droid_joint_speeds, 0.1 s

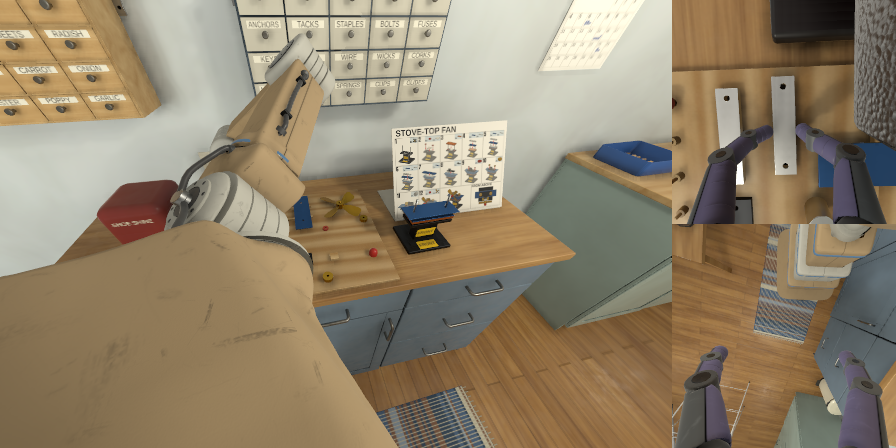R joints 134 27 -94 120 -84 41 94, 295 -181 255, 0 0 -100, 0 100 0, 126, tips 0 -74 146, 0 74 147. L joints 122 45 100 121 37 3 0, -29 600 29, -25 6 -97, 24 97 0, 25, tips 0 22 146, 0 -20 146. Torso joints 539. Base. Head 65 42. Camera 53 78 520, 31 67 -67, 91 -42 0

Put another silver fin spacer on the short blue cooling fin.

[0.00, 0.00, 0.00, 0.00, 0.00, 0.00, 0.00, 0.00, 0.000, 0.000, 0.000, 0.000, 0.000, 0.000, -0.01, 0.01, 0.01, -0.02, -0.01, 0.00, 0.01, 0.77, 0.000, 0.000, 0.000, 0.000, 0.000, 0.000, 0.000, 0.000, 0.000, 0.00, 0.00, 0.00]
